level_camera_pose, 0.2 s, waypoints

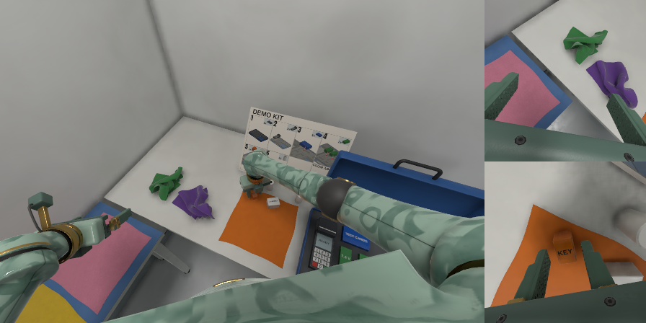R 51 714 397, 1 100 0, 95 -1 33, 40. L -358 472 190, -14 74 65, 98 1 19, 110. Base. Head -12 52. Camera 749, 0 78 62, 100 0 0
R513678349501600500595499533040 L410618297486574565598501519110 B500500500 E500500

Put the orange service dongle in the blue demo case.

R513680349501600500594499534040 L410618297486574566598501519110 B500500499 E502500
